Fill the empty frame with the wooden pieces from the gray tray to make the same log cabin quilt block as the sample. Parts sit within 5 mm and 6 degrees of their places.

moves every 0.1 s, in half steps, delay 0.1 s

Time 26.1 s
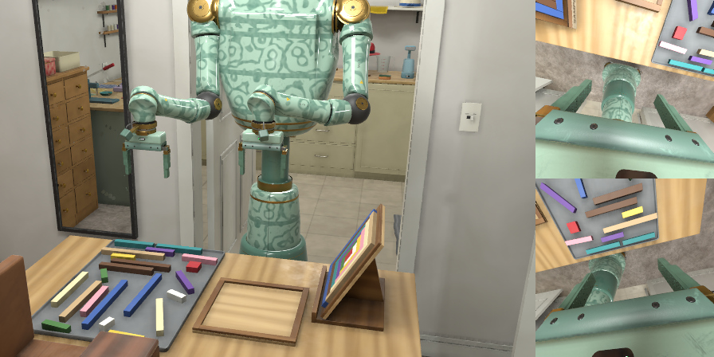C520 R412644649499600500402499521110e453604708 L498641644500600500402500521110e567595666

hold
L511492502
L528480503503502501500
L553462502504504502500
L575448502507506503500
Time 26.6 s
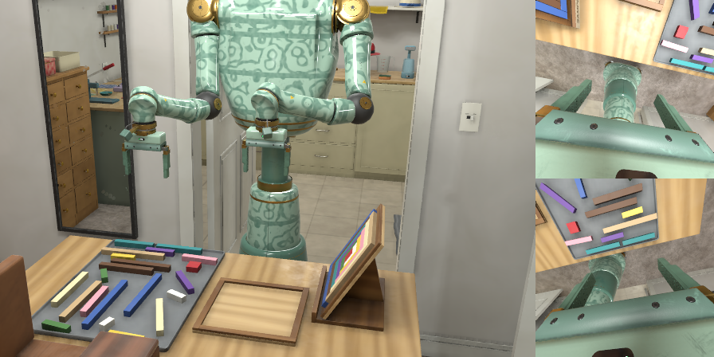C520 R412645649499600500402499521110e453604707 L504637644499600502403498523110e573594665

L589438505508508505500
R501498502 L591436506509508504500
L593436505508508502500e593456486
L593434505508506502500e592450491
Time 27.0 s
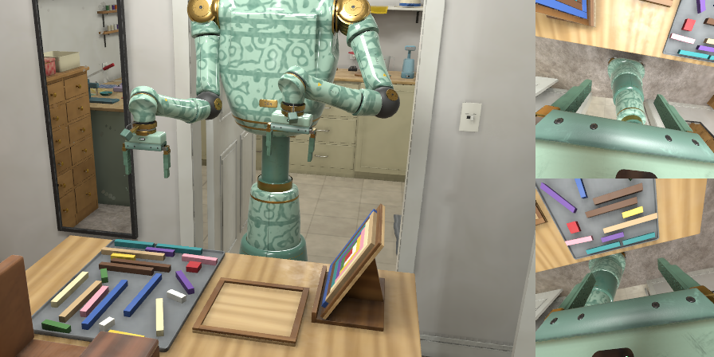C520 R413644649499600500402499521110e453604707 L522624645496600506404494528110e592587662

L594434506509506504500e593444497
L594436506509508504500e590440504
L596434505509508504500e590434511
L594434506511508502500e585432517
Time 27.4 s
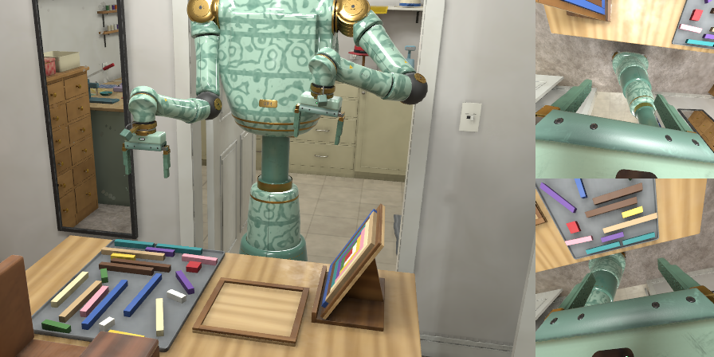C520 R413644649499600500402499521110e453604707 L542611646493599512406490532110e611575663

L593434507510508501500e582430524
L594432506508508502500e580426532
L594432506509508504500e576422541
L594434506509508504500e572420549
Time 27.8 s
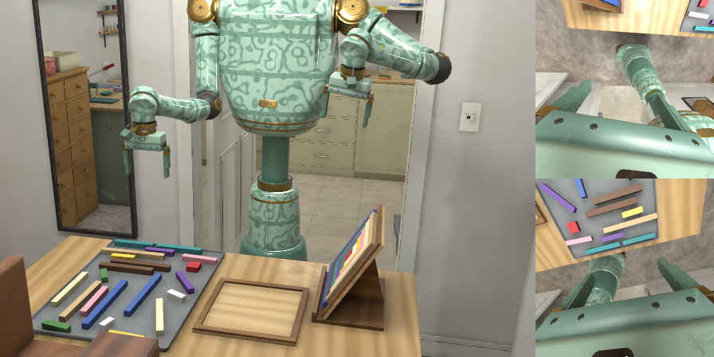C520 R412645649499600500402499521110e453604707 L561597647492598518408485537110e628561670

L594436506509508504500e562416553
L591436506508506502500e553414554
L581442505508506502500
L562456503
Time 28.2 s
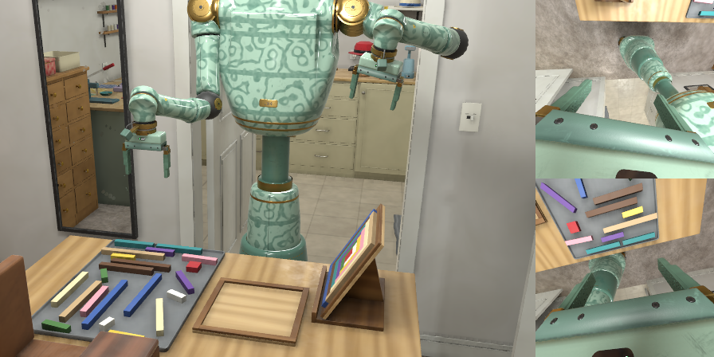C520 R413644649499600500402499521110e453604707 L579585648490597524411481540110e639543681

L537474502503502501500
hold
hold
hold
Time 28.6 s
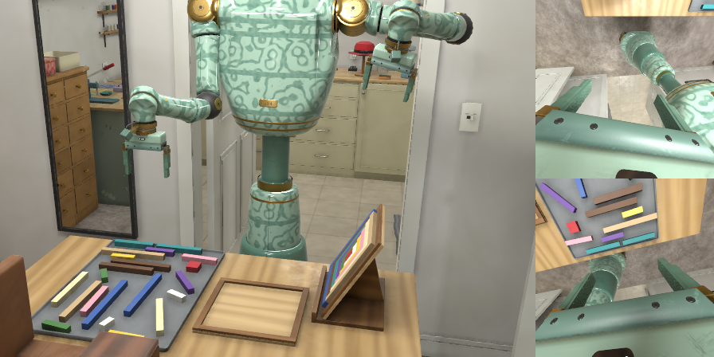C520 R412644649499600500402499521110e453604708 L584582648490596525411480541110e641537684

hold
hold
R499496498498498501500
R498492494496494505500e497504507
R499488491494490509500e495506510
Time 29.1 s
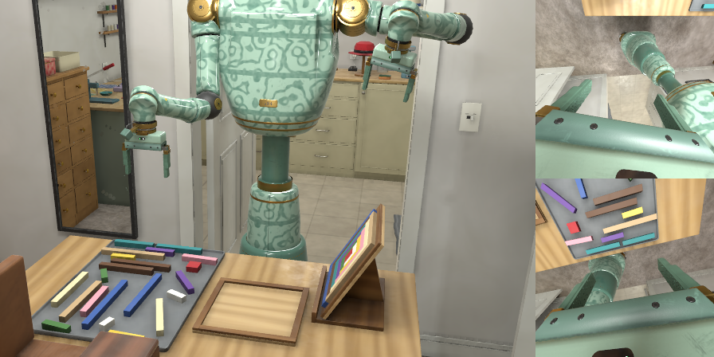C520 R412644649499600499402499520110e453604708 L584582648490596525411480541110e641538684

R499484487491488513500e495508515
R503478482488484515500e493506519
R507474477485478517500e491508523
R516470473482474516500e491510527
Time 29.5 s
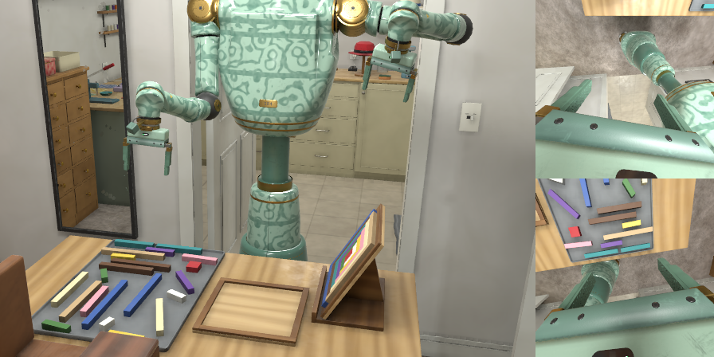C520 R413639644488599490401489508110e452605712 L584582648490596525411480541110e641538684

R527466471480470517500e489510531
R542460469477464517500e489510538
R561458468475458516500e488510541
R584456472471454514500e488512548
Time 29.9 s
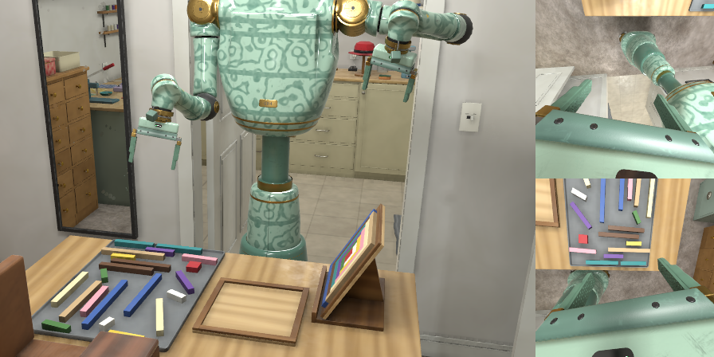C520 R421632638481594471404476486110e449607719 L584582648490596525411480541110e641538684

R609456481469448510500e487512554
R625452484466440510500e484508553
R598446468464436530500e481504533
R535436432463438561500e477498501
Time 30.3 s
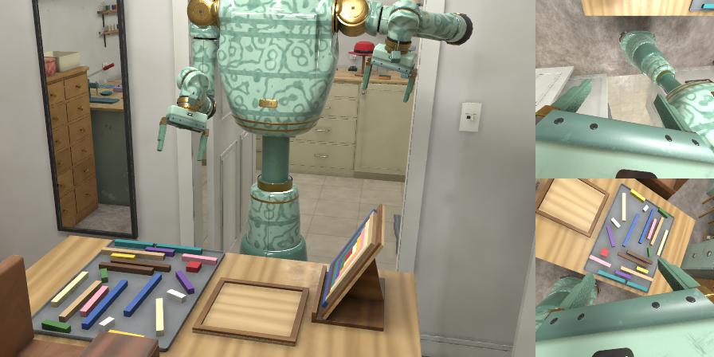C520 R444621633487581443421457456110e446609728 L584582648490596525411480541110e641538684

R481422400462442589500e475494471
R463404386462446605500e473490458
R474386389463450616500e474488455
R495368396462450626500e474486452
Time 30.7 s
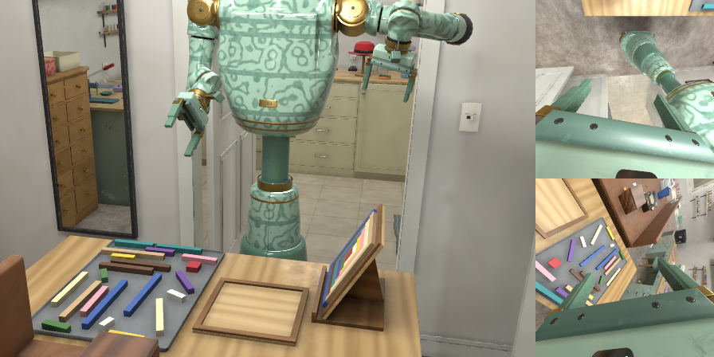C520 R440603611468547417490412454110e440607720 L584582648490596525411480541110e641538684

R524360407463452635500e472484452
R551362420463456640500e472480452
R578370433464460644500e472478452 L500498500
R604384448461462651500e470474453
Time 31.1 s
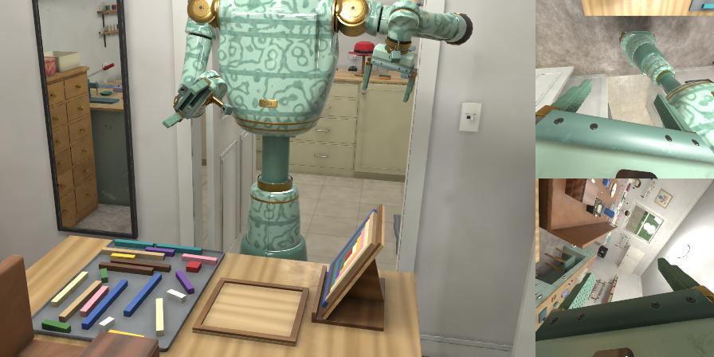C520 R450575594479494402581442486110e435603710 L584582648490596525411480541110e641538684

R625412465460464653500e468472454
R639442480458466657500e468470454
R641480493454468655500e469468456
R637518503452466656500e469464456
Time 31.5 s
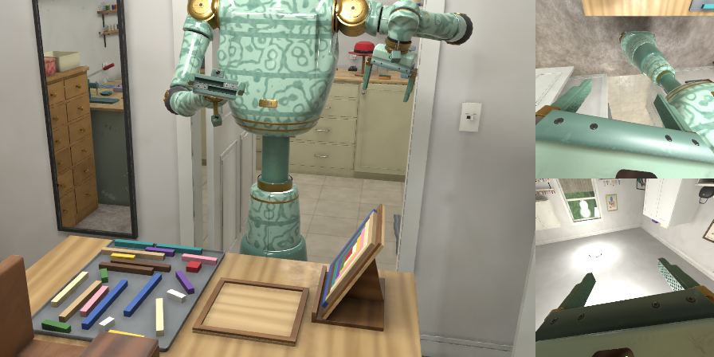C520 R478563589527468409588547510110e429597700 L584581648490596525411480541110e641538684

R621558511452466652500e470462457
R599578518451460643500e470460457
R571570521462456619500e471454454
R548546524476452596500e470446450
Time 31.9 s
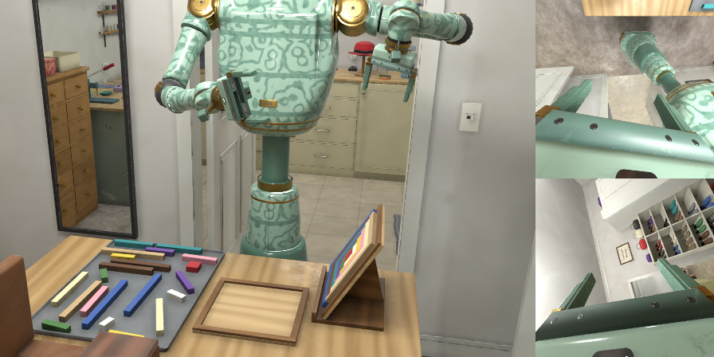C520 R500577592572493431507600497110e423590692 L584582648490596525411480541110e641538684

R529532527490452577500e471438447
R514534534505454568500e471432447
R500540545522458560500e472426452
R483544551532466558500e472422456
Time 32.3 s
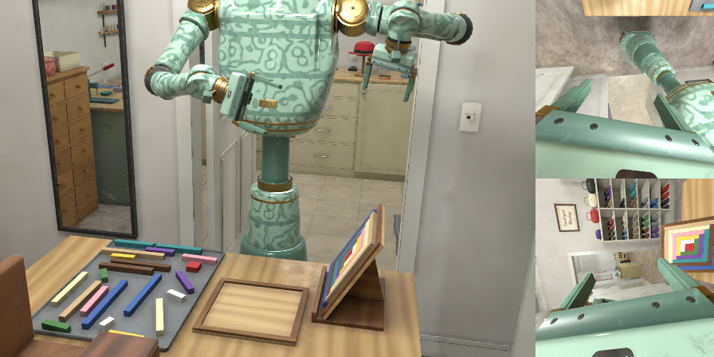C520 R504585600585533458461592494110e418577682 L584581648490596525411480541110e641538684

R458542550533474559500e473420461
R439538541532480561500e476422466
R423530535530486559500e479424471
R411520528527494557500e482430476
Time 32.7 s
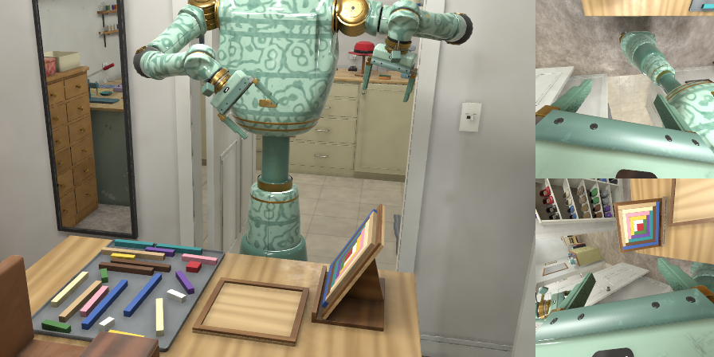C520 R495593609570568480431572503110e413565677 L584582648490596525411480541110e641538684

R404510521523498554500e481434486
R402502517519500552500e488434484
R402494513515504550500e488440489
R407488510512506545500e488448493
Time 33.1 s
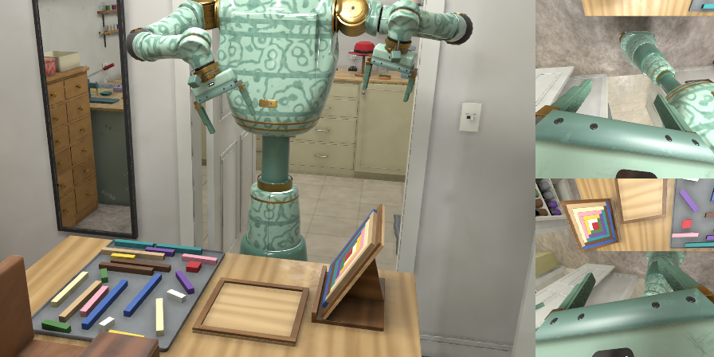C520 R473595614536593494408536513110e408549673 L584581648490596525411480541110e641538684

R414482507509506540500e493454493
R422478505508506535500
R431478504505506530500
R442480502504506526500
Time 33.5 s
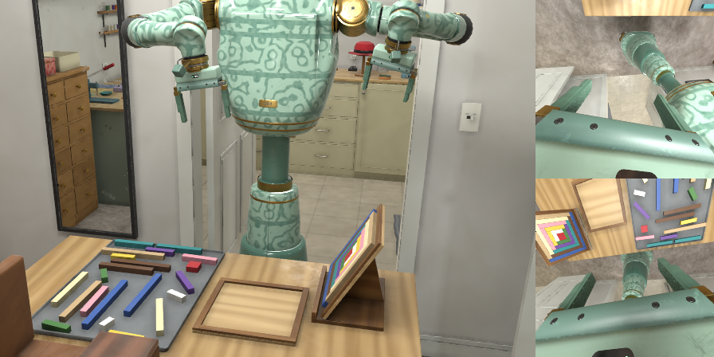C520 R457592616512599499402512518110e406541673 L584581648490596525411480541110e641538684

R455482500503504519500
R468486502502504515500
R481490500501502509500
R491494501
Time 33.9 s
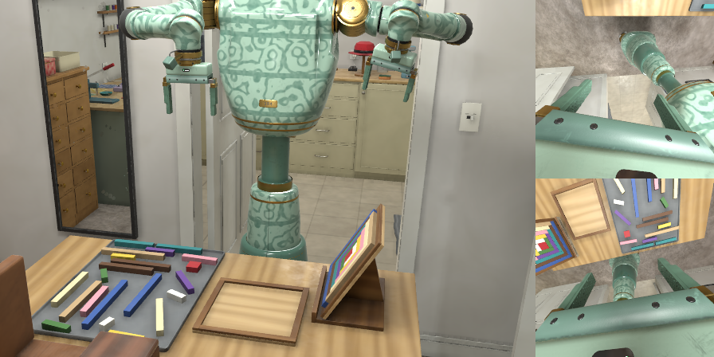C520 R450589616501600500402501521110e406536673 L584581648490596525411480541110e641538684

R497496499
hold
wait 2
R500502500 L500502500
R500506500 L501508502
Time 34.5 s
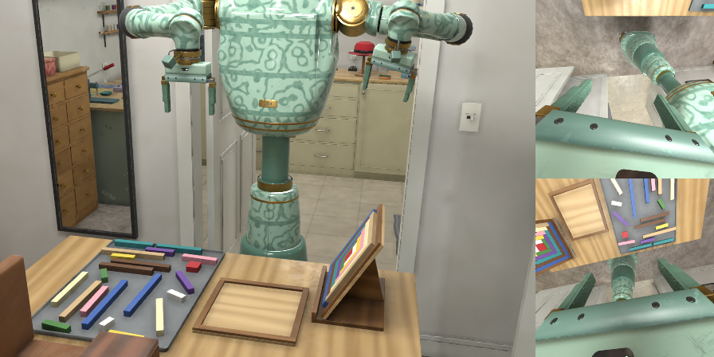C520 R450589616500600500402500521110e406536673 L584582648490596525411480541110e641538684

R499514503e500514500 L501514502e500512500
R499520503e500520500 L499520503e502520499
R501528502e499526498 L498528501e499528498
R500530500e499526498 L500532500e499530498
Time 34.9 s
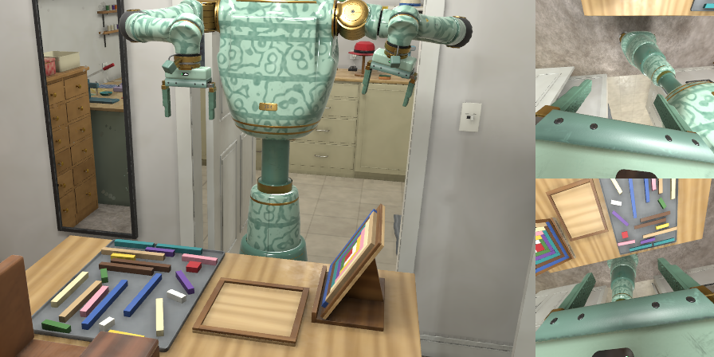C520 R450593616500600500402500521110e405540673 L584586648490596525411480541110e641541684

R500540500e499534498 L500538500e499536498
R498546501e499542498 L501544502e500542500
R500550500e499546498 L501552502e500546500
R500556500e499546498 L500556500e500546500
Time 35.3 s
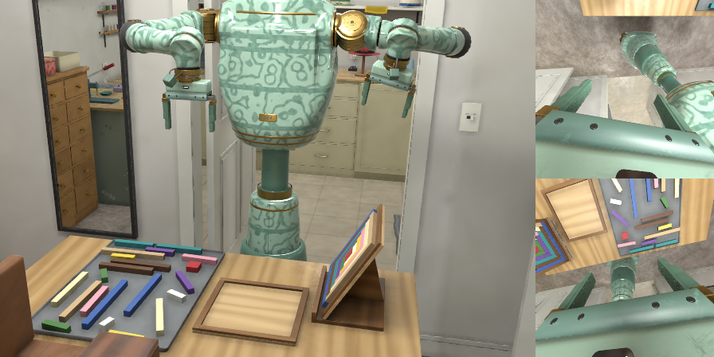C520 R450603616500600500402500520110e405548673 L584596648490596525411480541110e641550684

R500560500e499548498 L500558500e500546500
R498554501e499548498 L500554500500500500500e500544500
R498542501e497542499 L499544503e500540500
R499538503e499538498 L501538502e500536500
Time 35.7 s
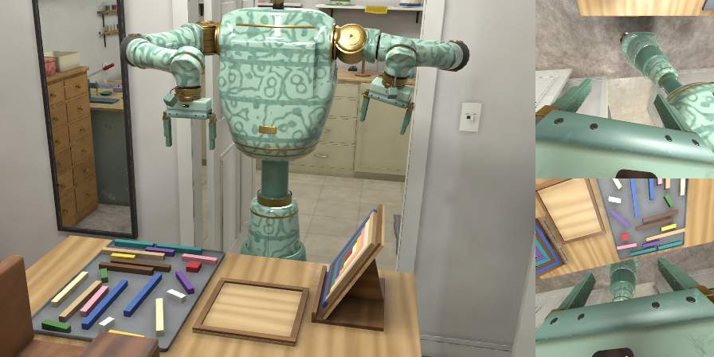C520 R450614616500600500402500521110e405558672 L584607648490596526411480541110e641559684

R501538502e499536498 L501538502e499534498
R501536502e499534498 L500536500e501534497
R500538500e499536498 L500538500e501536497
R498542501e498540497 L498540501e501538497
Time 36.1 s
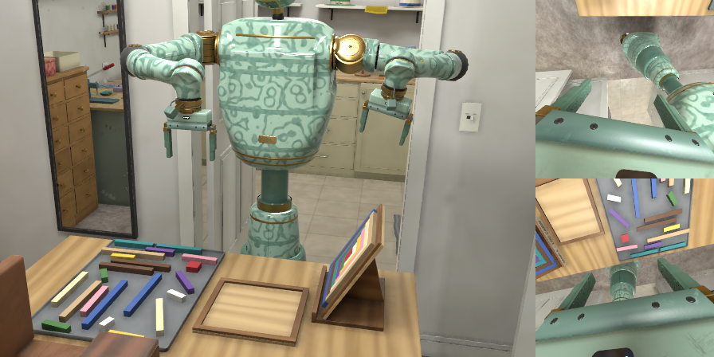C520 R450622616500600500402500521110e405565672 L584615648490596526411480541110e642566684

R498546501e498544497 L498544501e501542497
R500546500e498544497 L500546500e501542497
R500546500e498544497 L501548502e500542500
R500546500e498546497 L501548502e499540498
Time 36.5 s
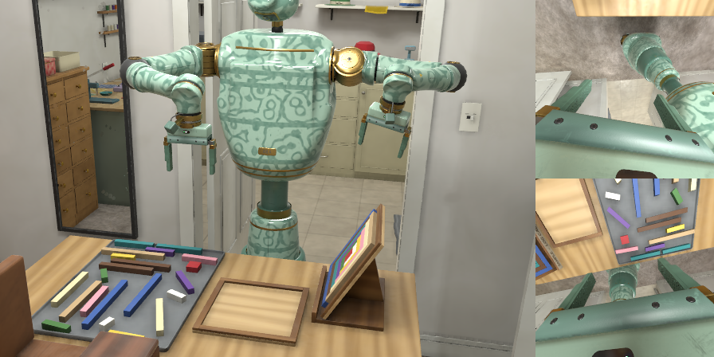C520 R450632616500600500402500520110e404575671 L584625648490596525411480541110e642575684

R501546502e498544497 L501546502e501538497
R501542502e498540497 L500540500e501536497
R501542502e497540495 L498540501e501536497
R500544500e497542495 L498544501e501538497
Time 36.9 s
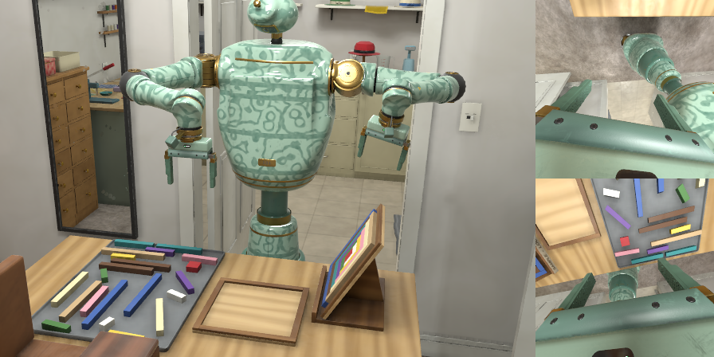C520 R450642616500600500402500521110e403584671 L584634648490596526411480541110e642583684

R498544501e497544495 L500544500e501538497
R498544501e497544495 L500544500e501536497
R498548501e496546493 L500546500e501538497
R500548500e496546493 L501548502502500499500e499536498
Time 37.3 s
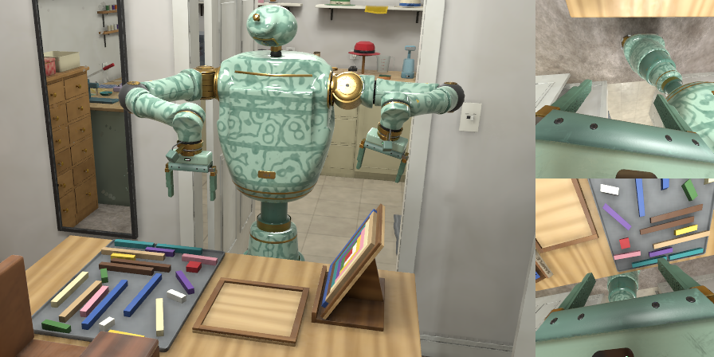C520 R450651616500600500402500520110e402593670 L584643648490596526411480541110e642591684

R500544500e496542493 L501544502e499530498
R500542500e496540493 L501544502e500530500
R499542503e496540493 L498542501e500530500
R501538502e496538493 L499536498e500524500
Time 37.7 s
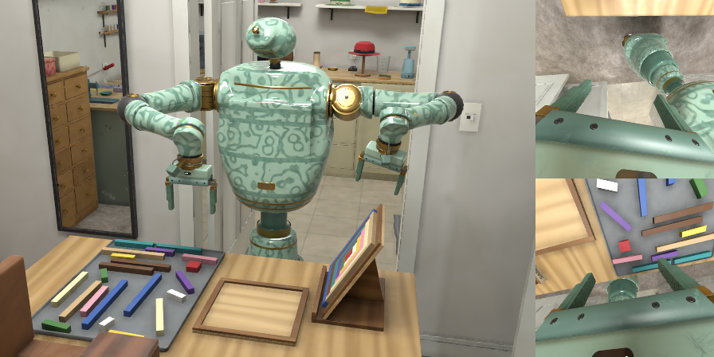C520 R450660616500600500402500521110e401601669 L584653648491596526411480541110e642597683

R500538500e496538493 L500538500e500522500
R500538500e496538493 L499538503e498522501
R500538500e496536493 L500538500e498522501
R499538503e495536492 L500538500e498520501
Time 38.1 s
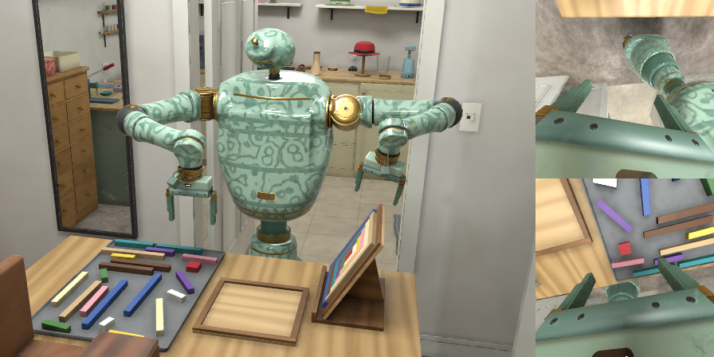C520 R450668615500600500402500520110e400609667 L584661648491596526411480541110e642602683

R499542503e495540492 L500542500e498520501
R498542501e495540492 L501542502e497518502
R499538498e495536492 L500538500e497514502
R501540502e494538490 L498540501e496514500
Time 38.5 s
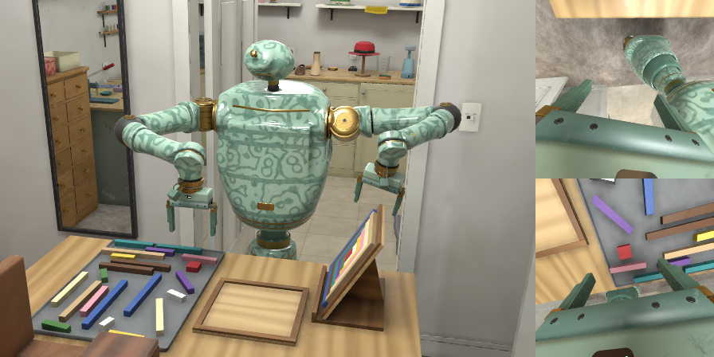C520 R450676615500600500402500521110e398615666 L584668648491596526411480541110e641605683

R501542502e494540490 L498542501e493512500
R498542501e494540490 L500542500e491508501
R498536501e494536490 L501536502e490504504
R499528503e494530490 L499528503e490502504
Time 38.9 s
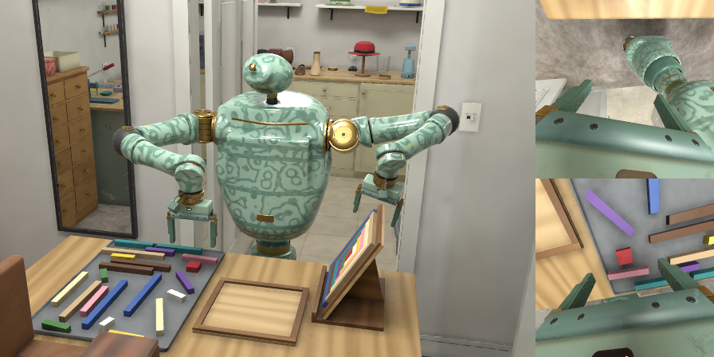C520 R450686615500600500402500521110e396625664 L584678648491596526411480541110e639607683

R501520502e496520493 L499522503e490498504
R501514502 L500516500e492492498
R501508502 L500510500498500501500e493486500
L501504502e494486502
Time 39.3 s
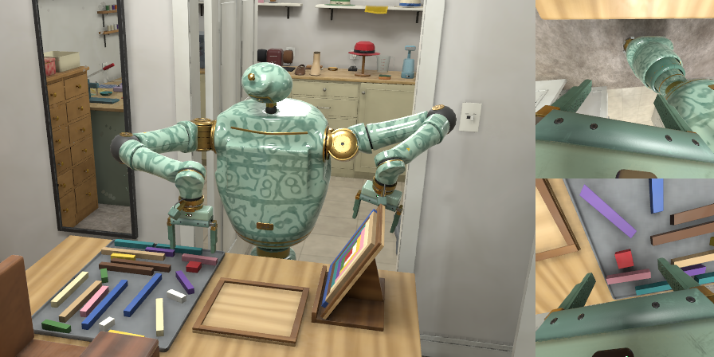C520 R450689616500600500402500521110e395628663 L584681648491596526411480541110e637606683

Le499496503
hold
R500500500
hold
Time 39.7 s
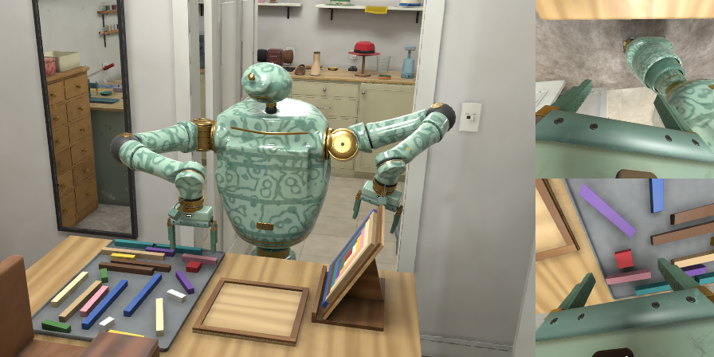C520 R450689616500600500402500521110e395628663 L584682648490596526411480541110e637605684

R500506500500500500460
R501520497501500502460
R501532497501500502460
R500538500500500500477
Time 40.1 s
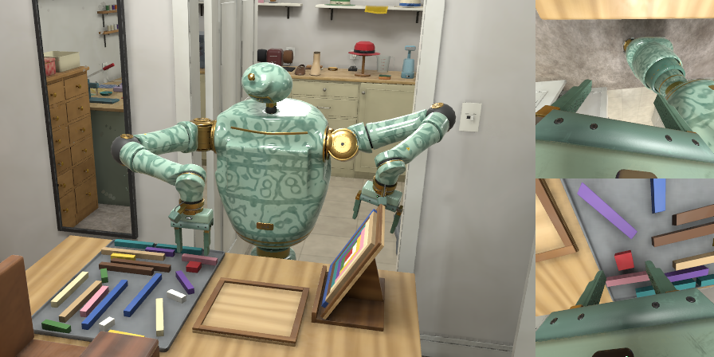C520 R450692615500600501402500520053e396630662 L584682648490596526411480541110e637605684

R499540503
R498540501
R500532500
R500518500
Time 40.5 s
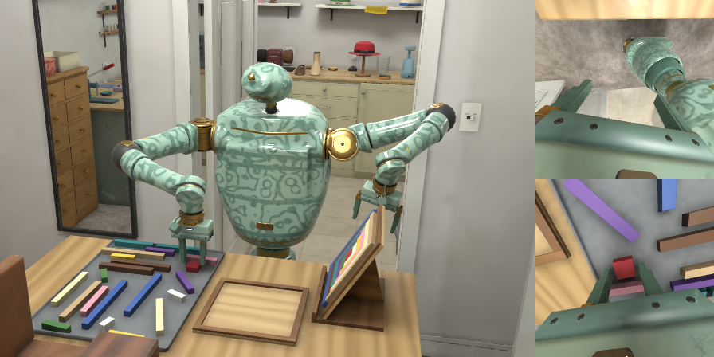C520 R450700615500600501402500521047e396635662 L584682648490596526411480541110e637605684

hold
hold
R501498502
R501498502498500501480
hold
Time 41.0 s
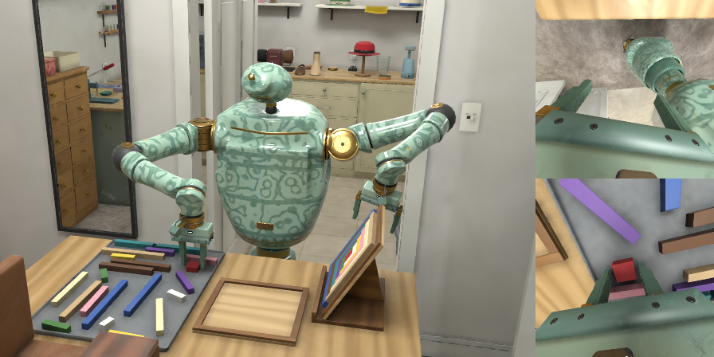C520 R450701615500600500402500521046e396635662 L584682648490596526411480541110e637605684

hold
hold
R500492500500500500492
R500472500
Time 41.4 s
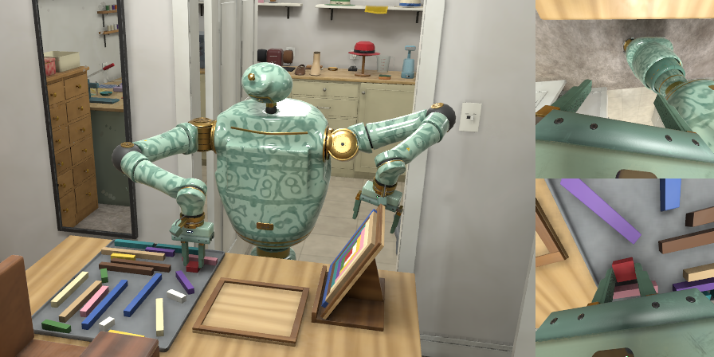C520 R450701615500600500402500521035e396635662 L584682648490596526411480541110e637605684

R500452500
R498444501
R501454502
R501474502
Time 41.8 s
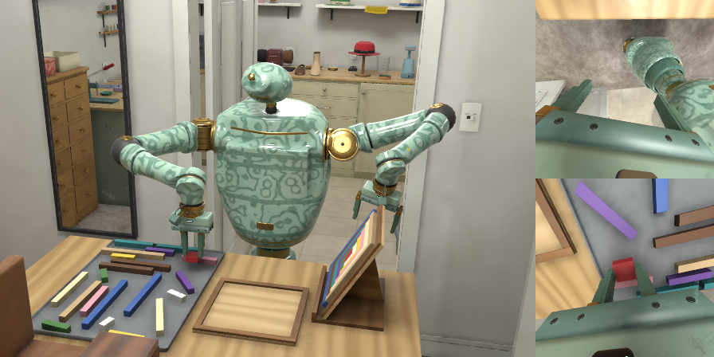C520 R450692615500600499402500520035e396630663 L584682648490596526411480541110e637605684

R500492500503500501500
hold
hold
B501500502
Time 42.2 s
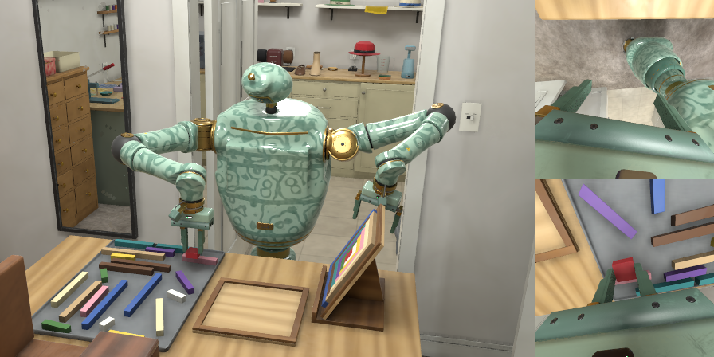C520 R450690615499600501402499520035e396628662 L584682648490596526411480541110e637605684

B503498511
B508496525
B513494540
B517493552
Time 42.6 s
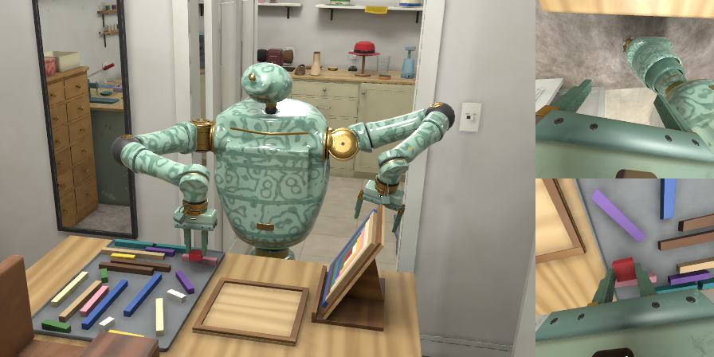C520 R455690609499600500401499514035e399628652 L587682651489596525408480535110e638605689

B520492562
B523491571
B525490576
B525490576
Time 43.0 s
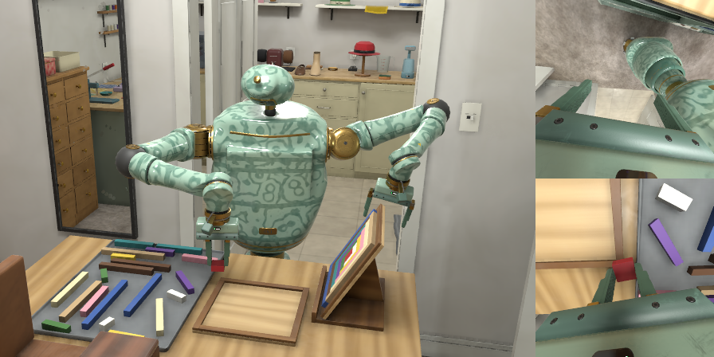C520 R472690594499600501400499497035e407628632 L595682657485596523404480519110e638605702

B524490574
B522491569
B520492561
B516493549
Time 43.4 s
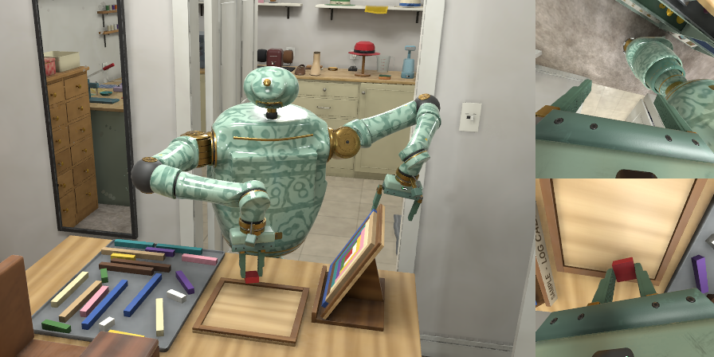C520 R495690581499600500403499477035e424628603 L602682668480596519402480499110e636605721

B512495536
L498498502 B507497520
hold
hold
